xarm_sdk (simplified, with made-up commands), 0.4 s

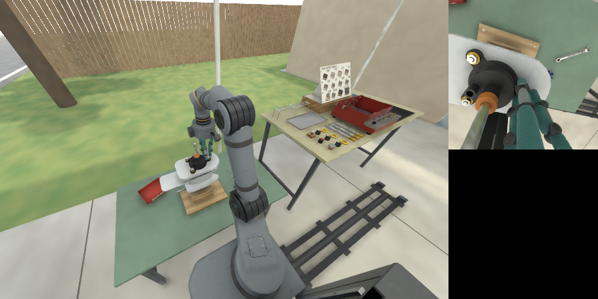R 549 -38 327, 0 1 -100, 86 -50 0, 21. Base. Camera 16 132 863, 66 -34 -67, -45 -89 0
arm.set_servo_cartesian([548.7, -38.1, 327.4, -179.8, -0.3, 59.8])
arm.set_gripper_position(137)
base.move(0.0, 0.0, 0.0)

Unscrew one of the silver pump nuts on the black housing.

arm.set_servo_cartesian([531.0, -38.9, 327.5, -180.3, -0.3, 60.0])
arm.set_gripper_position(127)
base.move(0.1, 0.1, 0.0)
